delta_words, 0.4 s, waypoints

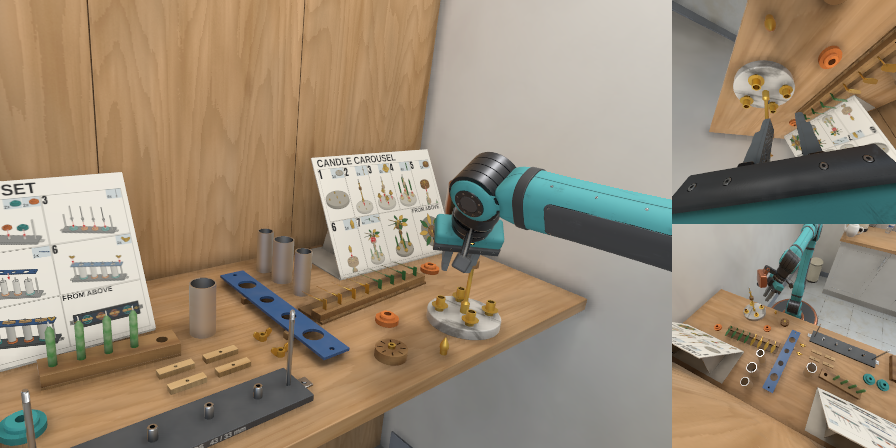R 255 358 883, 7 81 58, -99 1 10, 32. Camera 517, 3 32 95, 100 -8 0

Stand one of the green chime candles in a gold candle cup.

R left 155 up 1 near 47 tipnear 8 cw 9 tipleft 2
